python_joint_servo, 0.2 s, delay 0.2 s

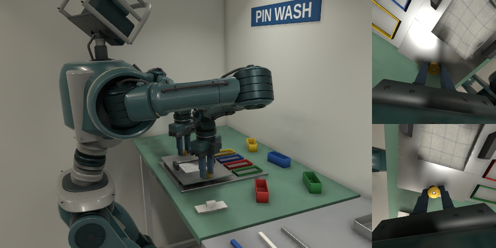R joints 101 36 -118 129 -97 68 -25, 317 -120 48, 0 0 -100, 89 46 0, 29. L joints 85 37 -101 128 78 -81 25, 320 103 47, 0 -1 -100, -92 -40 0, 28. Torso joints 404. Base. Camera -78 -988 484, 34 90 -27, 93 -36 -4
right.servo_j([1.762, 0.632, -2.051, 2.257, -1.685, 1.189, -0.434])
right.gripper.move(0.029)
left.servo_j([1.490, 0.654, -1.766, 2.227, 1.367, -1.406, 0.433])
left.gripper.move(0.028)
torso.move(0.404)
base.move(0.000, 0.000, 0.000)

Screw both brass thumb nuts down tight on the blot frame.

right.servo_j([1.710, 0.647, -2.005, 2.251, -1.708, 1.228, 0.477])
right.gripper.move(0.000)
left.servo_j([1.540, 0.645, -1.826, 2.227, 1.381, -1.371, -0.476])
left.gripper.move(0.000)
torso.move(0.406)
